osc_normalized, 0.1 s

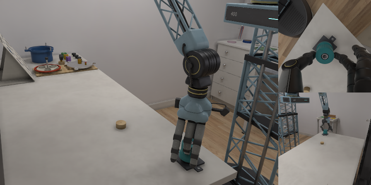R 503 211 74, 1 0 -100, 69 72 1, 52, tips 0 -38 175, 30 95 176, 0 37 178, -30 95 177. Base. Camera 925 796 539, -34 -86 -38, -93 36 3

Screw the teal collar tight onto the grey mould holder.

[-0.003, 0.000, 0.004, 0.001, -0.007, -0.264, 0.50, 0.000, 0.000, 0.000, 0.000, 0.000, 0.000, 0.000, 0.000, 0.000, 0.000, 0.000, 0.000, 0.000, 0.000, 0.000]
